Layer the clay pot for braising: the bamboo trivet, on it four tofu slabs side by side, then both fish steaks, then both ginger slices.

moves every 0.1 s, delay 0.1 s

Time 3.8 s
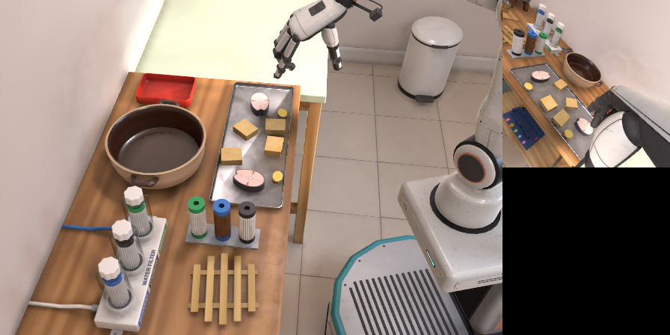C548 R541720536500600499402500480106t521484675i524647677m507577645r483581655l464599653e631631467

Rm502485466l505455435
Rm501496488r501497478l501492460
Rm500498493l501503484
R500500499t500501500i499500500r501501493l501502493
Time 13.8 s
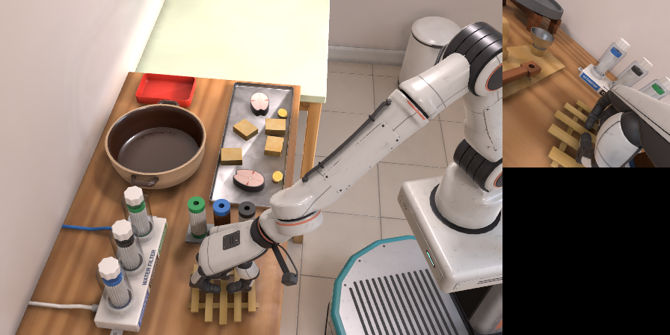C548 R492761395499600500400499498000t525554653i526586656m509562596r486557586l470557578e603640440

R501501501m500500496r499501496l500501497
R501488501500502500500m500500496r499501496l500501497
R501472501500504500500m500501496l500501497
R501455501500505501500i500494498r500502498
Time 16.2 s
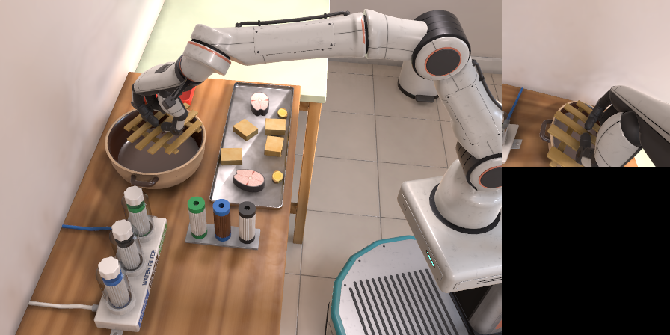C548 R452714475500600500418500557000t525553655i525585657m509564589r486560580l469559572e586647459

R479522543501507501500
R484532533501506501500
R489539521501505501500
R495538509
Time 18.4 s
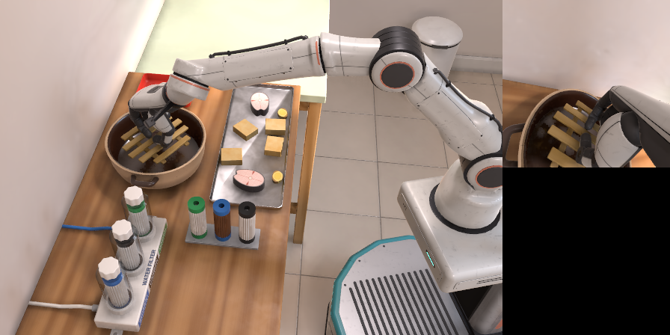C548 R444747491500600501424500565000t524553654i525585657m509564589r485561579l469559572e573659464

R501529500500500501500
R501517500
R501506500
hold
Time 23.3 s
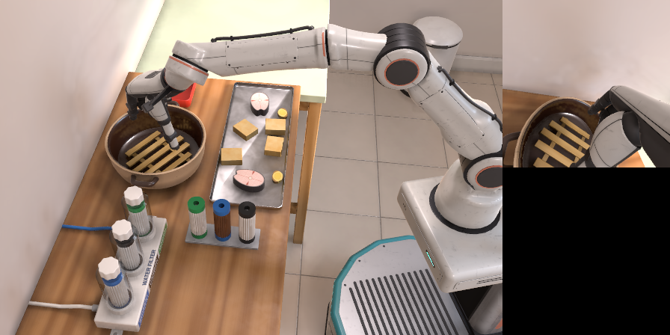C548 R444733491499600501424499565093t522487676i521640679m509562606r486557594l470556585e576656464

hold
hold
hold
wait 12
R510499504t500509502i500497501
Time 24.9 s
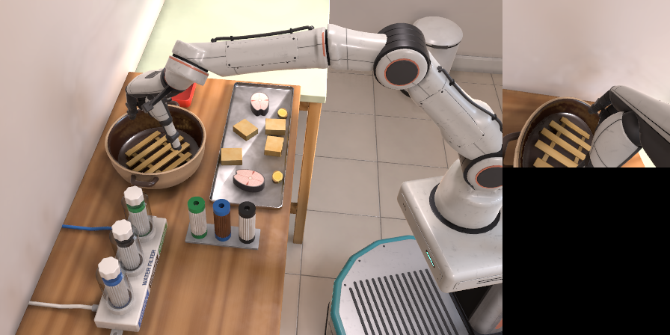C548 R444733491499600501424499565097t521484675i521644678m509562606r486557594l470556585e576656464

R521499509500501500500t500515502i500491501
R529498513t500516501i500490500
R533499515500502500500t500511500i500491499
R536500516t500510499i500492499
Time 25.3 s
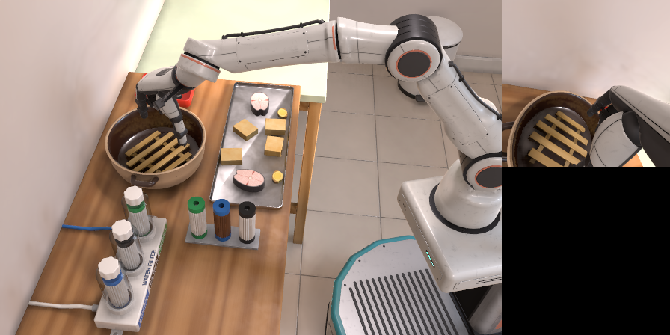C548 R453732495499600501425499566075t522501677i522633678m509562606r486557594l470556585e585648465

R539500517500502499500t500511500i500489500
R539500518500502499500t500512500i500488500
R538500517500502499500t500511500i500488500
R538501517500503499500t500510500i500489500
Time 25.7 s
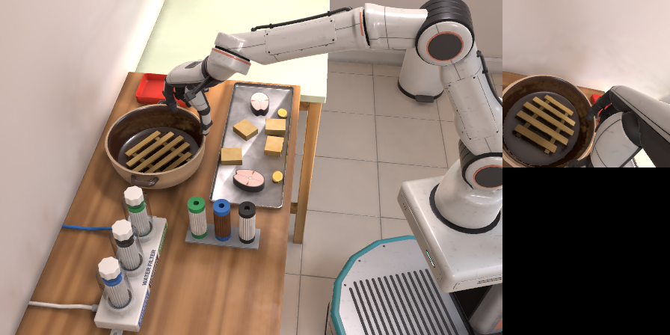C548 R470733503499600501427498568055t522514677i522619678m509562606r486557594l470556585e598640466

R537502517t500501500i500497500m500500499l500500499
R538504518500502499500t500505500i500494500m500500496r500500497l500500497
R538505517499502499500t500502500i500498500m499500500r500499500l500499500
R537508517500502499500t500501500i500497500m500500501r500500501l500500501
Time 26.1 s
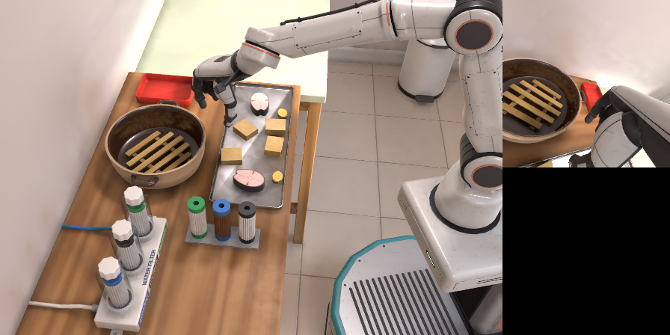C548 R486734510499600500429499570044t522521677i522611678m509562603r486557592l470556583e610635466

R535513516500502499500t500505499i500494499m500500499r500500499l500500499
R527519512500502499500t500501500i499500500m500500501r500500501l500500501
R519524509i500502500
R510523504500501499500
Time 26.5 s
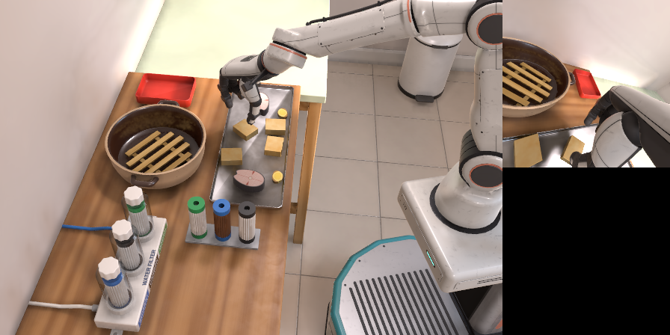C548 R499741516499600500431499572040t522524676i521608678m509562604r486557593l469555584e615634466

R504519501l501500500
R501510500
hold
hold
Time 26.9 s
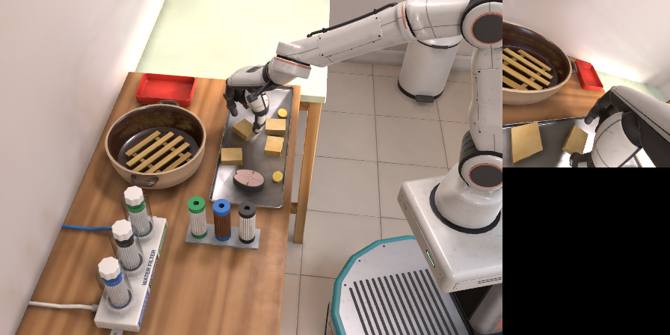C548 R501748517500600500431500573042t522523677i522610678m509562606r486557594l470555585e613634467

hold
R500501500
R500503500
R500505499
R500505499
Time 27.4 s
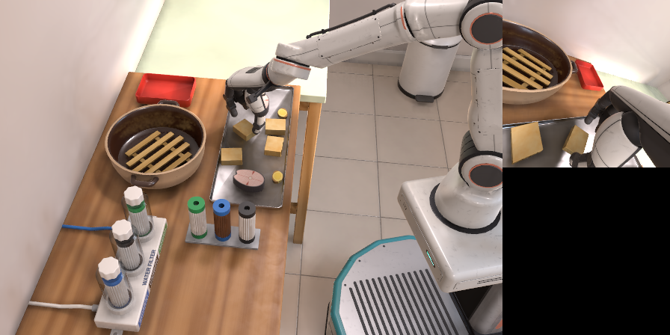C548 R501749517500600500431500573042t522523677i522610678m509562606r486557594l470555585e613635467

R501505500
R501504500501500499500
R501504500
R500504499
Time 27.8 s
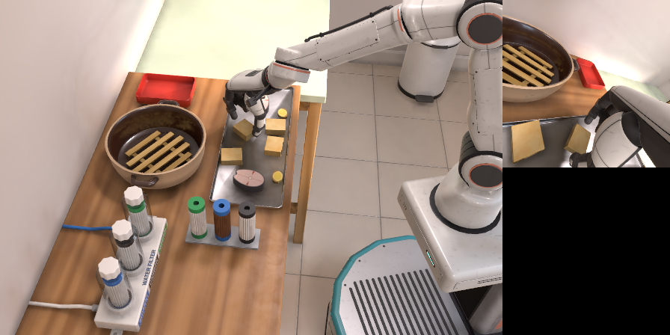C548 R501752517501600501431500573042t522523677i522610678m509562606r486557594l470555585e611635467

R501505500
R501504500
R501504500
R501504500
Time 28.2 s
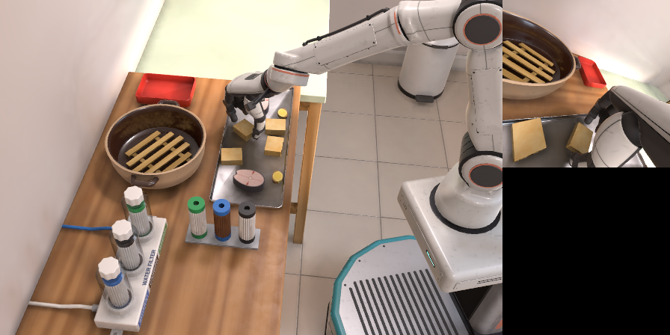C548 R501754517501600501431500573042t522523677i522610678m509562606r486557594l470555585e610635468

R501504500
R501504500
R501505500
R500505500
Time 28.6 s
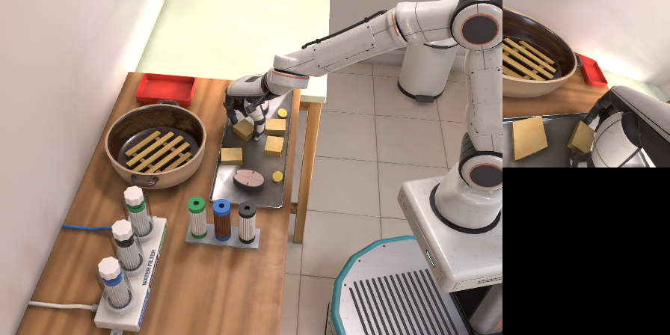C548 R501756517501600501431500573042t522523677i522610678m509562606r486557594l470555585e609636468

R501499500
hold
hold
hold
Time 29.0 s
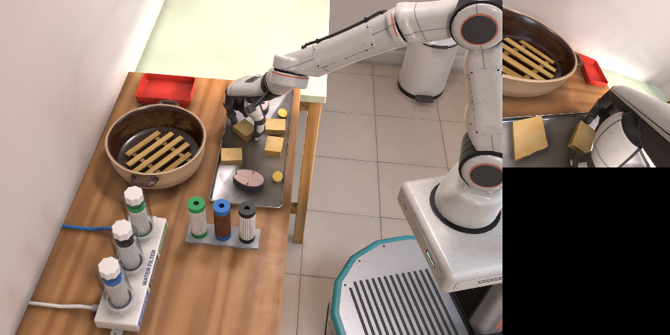C548 R501756517501600500432500573042t521523677i522610678m509562606r486557594l470555585e609636468

hold
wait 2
R500498499t500504500i500498500
Rt500506500i500496500
Rt500506500i500496500
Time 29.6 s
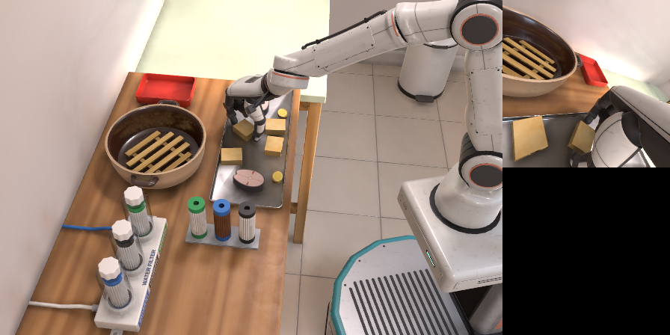C548 R501756517501600501431500573039t522525677i522609678m509562606r486557594l470555585e609636468

Rt500505500i500496500
Rt500504500i500496500
Ri500496500
Rt499500500i499500500
Rt500503500i500497500m500500498r500500498l500501499
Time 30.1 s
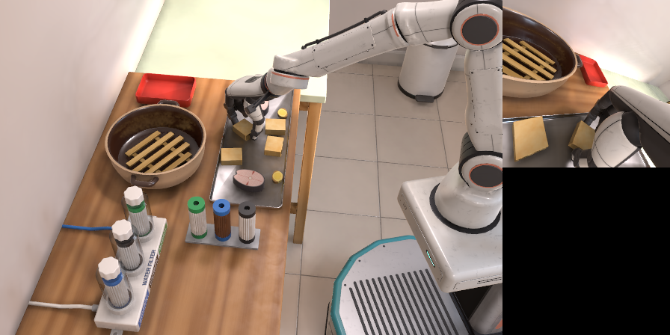C548 R501756517501600501431500573031t521530677i522604678m509562605r486557594l470555585e609636468

Rt500504499m500500496r500501496l500501497
Rm500500496r500500496l501500496
Rt500504499i500497499m500500496r500501496l501500497
Rm500500497l500501498
Ri500498500
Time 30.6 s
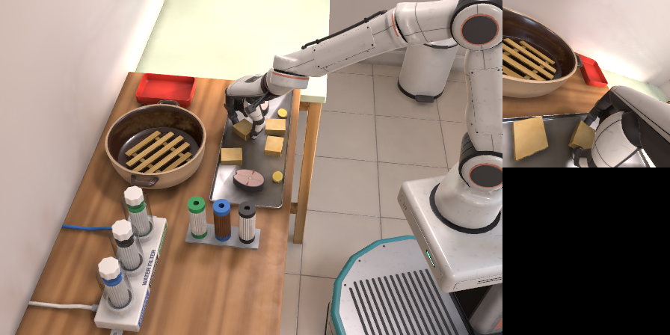C548 R501756517501600501431500573027t521533676i522602678m509562600r486557589l470556580e609636468

R501497500t500502500m500500499l500500499
R501485500500499501500r500500499
R500471500500498501500
R495459496500498500500t500503500i500497500
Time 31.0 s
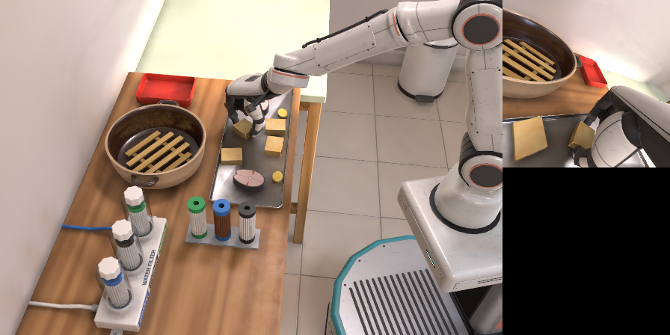C548 R501752517500600501431499572027t521534676i522602678m509562599r486558588l469556579e613634467

R487455491500498499500
R476461485500497500500
R466470479499497500500
R460483475499497499500m500500501r500500501l501500501
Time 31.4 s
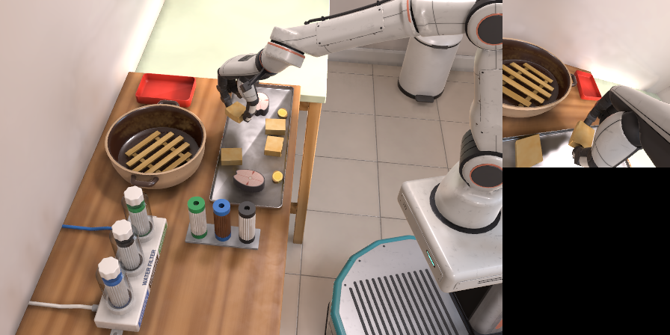C548 R493734512500600501428499569026t521534677i522601678m509562599r486558587l469556579e612635465

R457490474500497500500m500500502r500500502
R456496473500497501500l501500502
R457498473500497501500t500501500m500500502r500500502
R458500474500497501500m500500502
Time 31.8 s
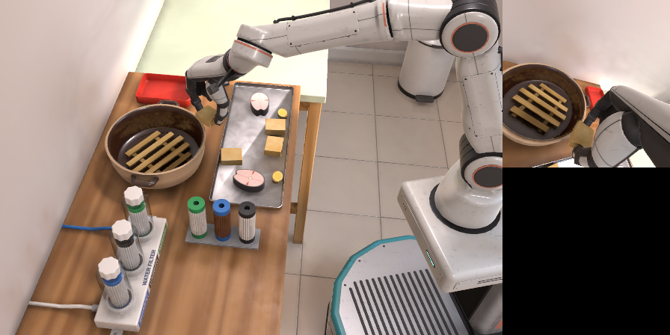C548 R473731501501600501425500566026t521534677i522601678m509561600r486558589l470556581e598640465

R460502475500497501500l500500501
R470505481r500500501
R480506488m500501501
R490504494i500498500l500499501
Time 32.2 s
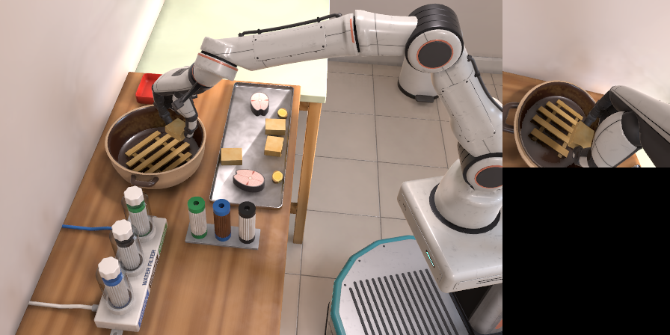C548 R458733491502600501423501564026t521534677i522601678m509561602r486558591l470556582e586647463

Rm500500501
Rm500500501
hold
Rr500500501
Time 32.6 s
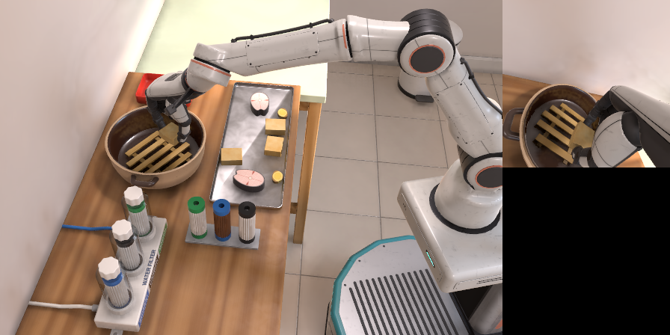C548 R456733490500600501423500564026t521534677i522602679m509562603r486558591l469555583e586648463

hold
R501506500
R501518500
R501529500
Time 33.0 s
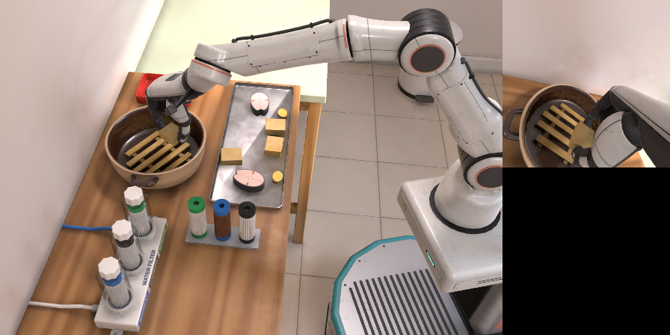C548 R456736490500600501423500564026t521534677i522602679m509562603r486557592l469555583e585648463

R501534500
R501531500
R501524499
R501513499t500501500i500499500m500500501
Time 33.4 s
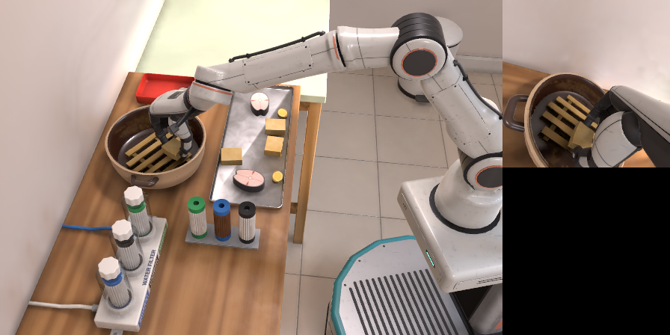C548 R456750490501600501423500564026t521534677i522602679m509562603r486557592l469555583e581651463

R501505500t500497500i500501500r499500501l501500501
Rt500493500i500504500m500500502r499500502l501500502
Rt500493500i500505500
Rt500495499i499505499r500500501l500500501
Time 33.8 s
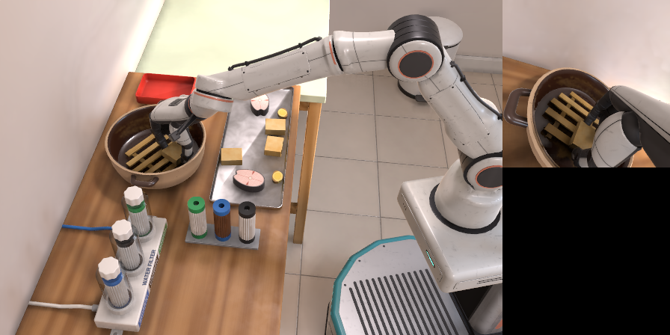C548 R456752490500600501423500564033t521529677i522604679m509562604r486557593l470555584e581651463

Rt500498500
Ri499503499
Ri500502500
Ri500501500
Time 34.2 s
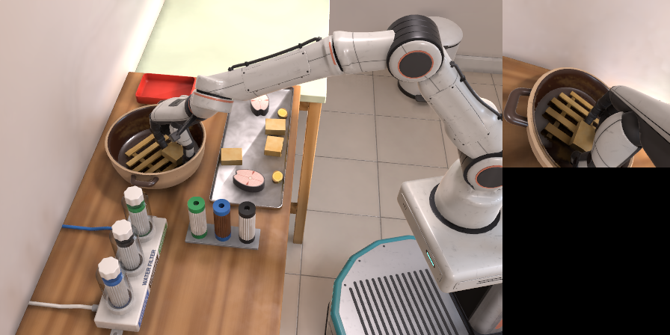C548 R456752490500600501423500564038t521526677i521609678m509562605r486557594l470555585e581651463

Ri500499501
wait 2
R501499500
R501491500500502500500t500502500i500497500
R501476500500507500500i500496500
R504461500500512500500i500497500
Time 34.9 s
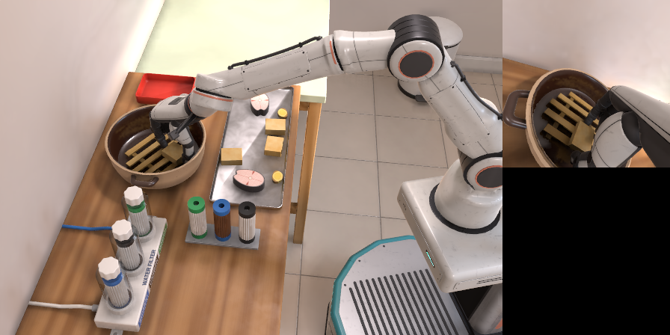C548 R456748490500600501426500568036t521527677i521606679m509562605r486557594l470555585e582650463

R511453500500516500500i500499500
R520455501500518500500
R531465502500519499500
R539478502500519499500
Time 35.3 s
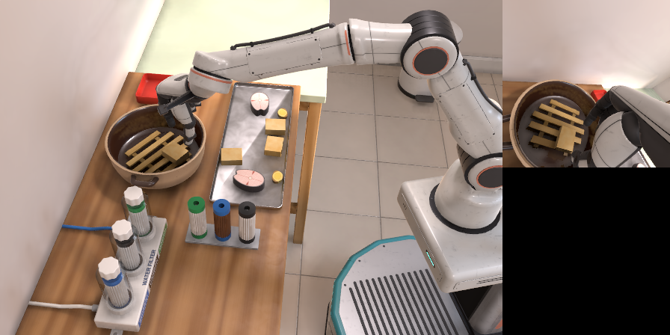C548 R464730491500600500447500585035t521527677i521605679m509562605r486557594l470555585e588646460

R544489502500519499500
R546501502500519499500
R546511502500519499500
R541524502500519498500
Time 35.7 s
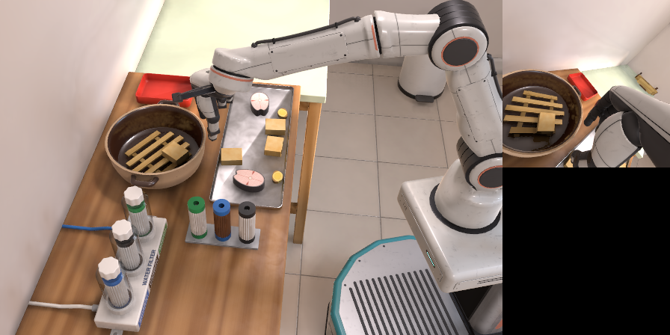C548 R484730491498600500474500596035t521527677i521605679m509562605r486557594l470555585e599640459

R529536502500517498500
R518541501500514498500
R509537500500509499500
R503525500500505499500
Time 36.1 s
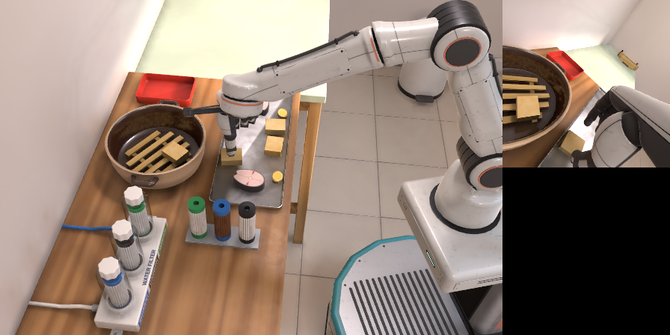C548 R492746492499600500494500600035t521527677i521605679m509562605r486557594l470555585e595641458

R501510501
hold
hold
hold
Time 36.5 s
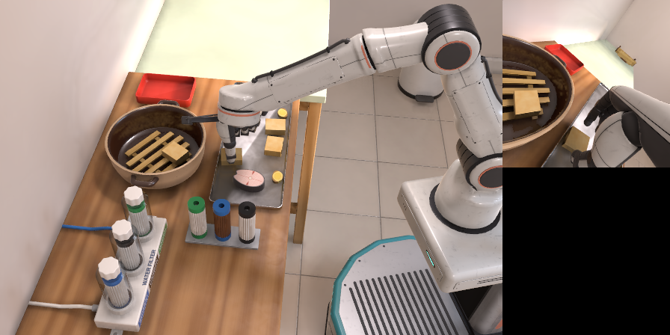C548 R492748492500600500496500600035t521527677i521605679m509562605r486557594l470555585e593642458

R502500500
R502503500500499500500
R502504500
R503505500500498500500
R502505500
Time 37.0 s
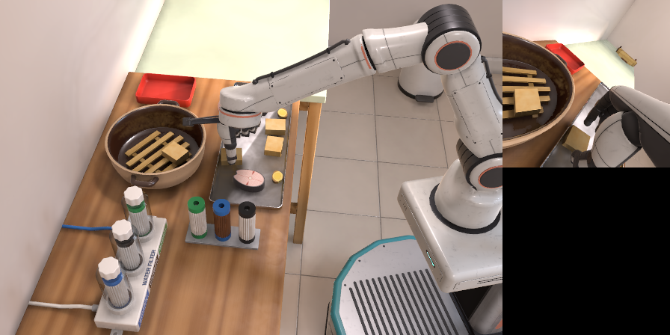C548 R492750492500600500495500600035t521527677i521605679m509562605r486557594l470555585e594642458

R502504500
R501504500
R501505500
R501505500
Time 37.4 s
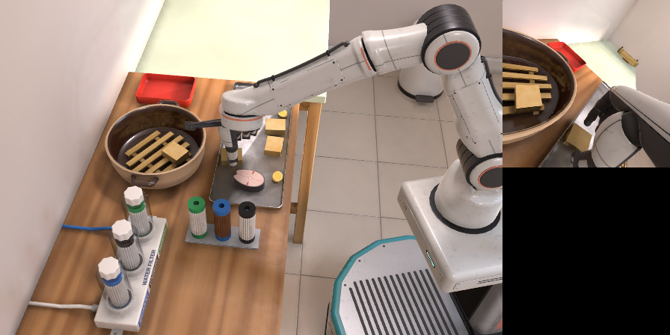C548 R493752492500600500493500600035t521527677i521605679m509562605r486557594l470555585e593643458

R501505500
R501505500
R501505500
R501504500
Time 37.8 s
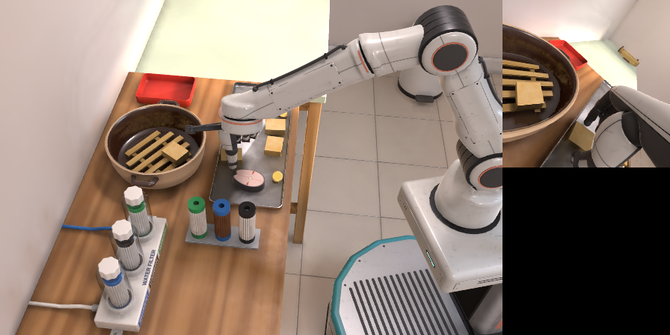C548 R493755492501600500493500600035t521527677i521605679m509562605r486557594l470555585e592643458

R501504500
R501499500
hold
hold
hold
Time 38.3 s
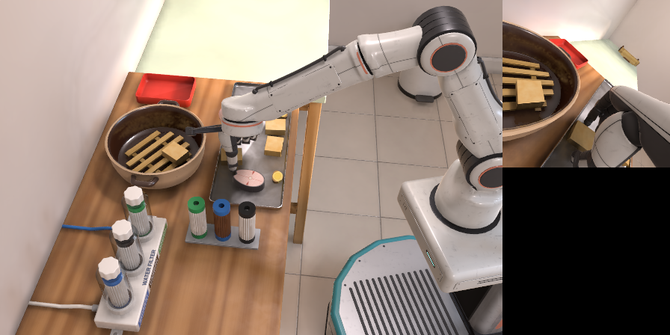C548 R493756492500600500493500600035t521528677i521605678m509562605r486557594l470555585e592643458

Ri500500499
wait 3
R501498500t501502500
Rt500506500i500495501
Ri500491501
Rt500505500i500495500
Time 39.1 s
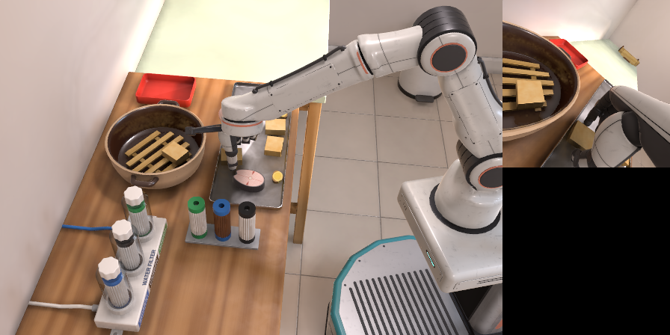C548 R493756492500600500493500600028t521532677i521601679m509562605r486557594l470555585e592643458

Rt500505500i500495500
Rt500503499i500495499m500500499r500500498l501500499
Rt500503499m500500497r500500496l501501497
Rt500503499i500495499m500500496r500500496l501501496
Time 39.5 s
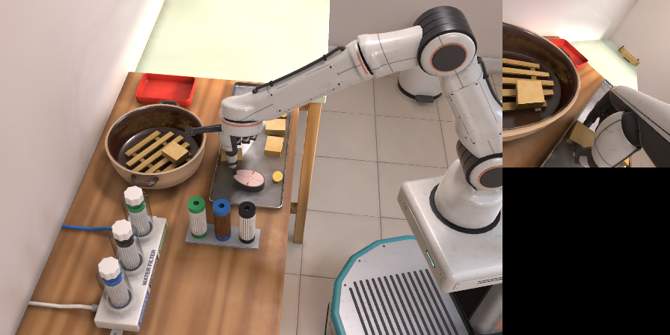C548 R493756492500600500493500600022t521536676i521596678m509561603r486557592l470555583e592643458

Rm500500496r500501496
Rm500500497l500501498
hold
Rm500500499r500500499l500500499
R501489500500497501500
